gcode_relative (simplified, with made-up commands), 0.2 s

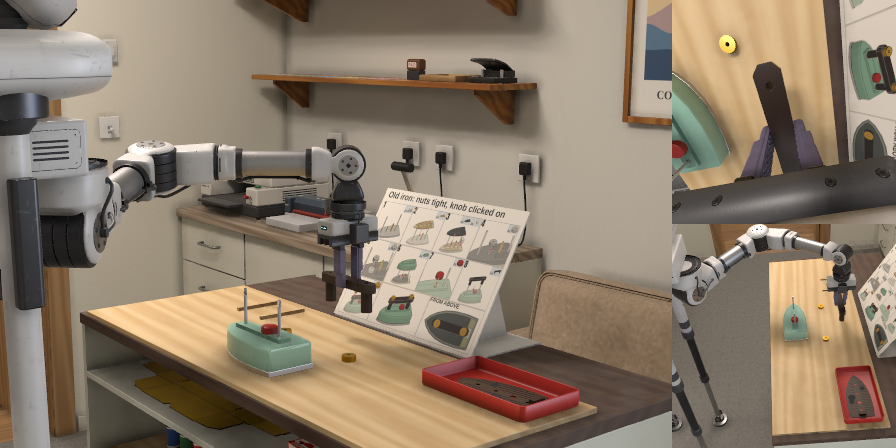R 821 59 134, 0 0 -100, 100 0 0, 25. Base. Camera -355 -1483 580, 59 79 -17, 80 -60 0

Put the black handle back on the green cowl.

G91 G1 X-34.5 Y0.7 Z32.2 A0.0 B0.0 C0.0 S16.9
